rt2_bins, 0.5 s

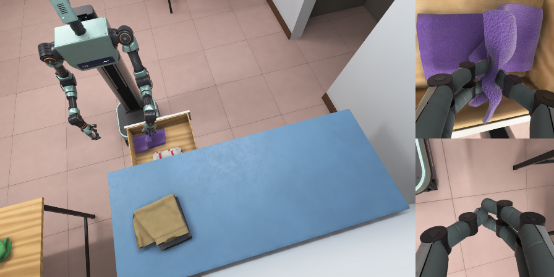R 384 -241 668, 25 23 -94, 97 -7 24, 0, tips 0 -5 144, 12 4 147, -12 3 147. L 533 185 784, -1 -27 -96, -2 -96 27, 2, tips 0 18 144, 12 -2 147, -12 0 145. Base. Camera 1357 450 2301, -40 8 -91, 27 96 -4

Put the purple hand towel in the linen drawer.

0 128 128 128 128 128 128 255 128 128 128 128 128 128 128 128 128 126 155 102 125 127 128 255 128 128 128 128 128 128 128 128 128 128 128 128
